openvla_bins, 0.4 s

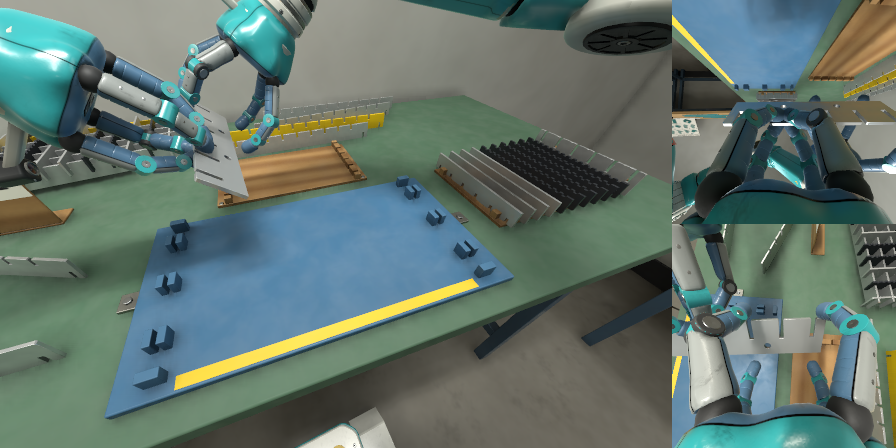R -148 -136 302, -64 70 31, 20 -24 95, 90, tips 0 -52 123, 51 0 123, 0 51 123, -52 0 123. L -136 -76 235, 69 25 69, -71 3 70, 3, tips 0 7 123, 8 0 122, 0 -9 122, -9 0 122. Base. Head -22 44. Camera 270, 0 -72 -70

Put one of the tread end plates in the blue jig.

136 119 124 128 128 128 180 128 129 128 128 128 128 128 128 128 128 128 128 128 128 128 128 128 128 0 128 128 128 128 128 128 128 128 128 128 128 128 128 128 128 128 128
